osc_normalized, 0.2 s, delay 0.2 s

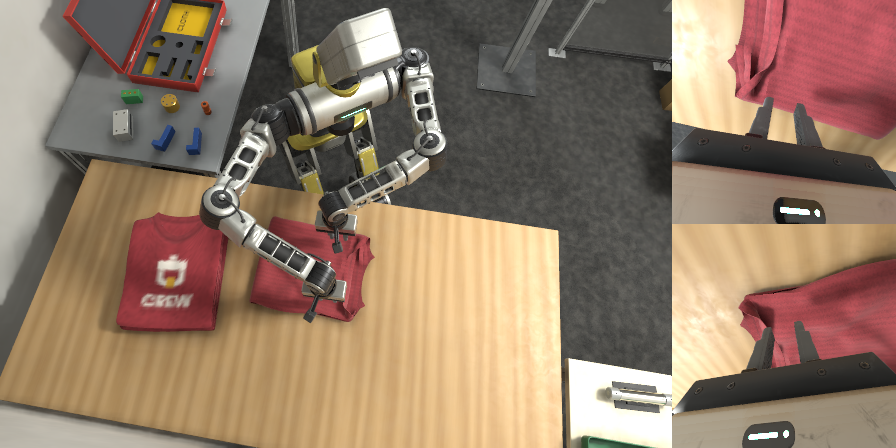R 503 -271 874, 5 6 -100, -59 -81 -8, 30. L 352 -161 873, 5 7 -100, -58 -81 -8, 30. Base. Camera 745 -376 2104, -33 17 -93, 44 90 1

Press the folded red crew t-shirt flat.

[-0.010, 0.017, -0.036, 0.010, -0.006, 0.000, 0.65, 0.021, 0.000, -0.034, 0.015, -0.004, 0.001, 0.66, 0.000, 0.000, 0.000]
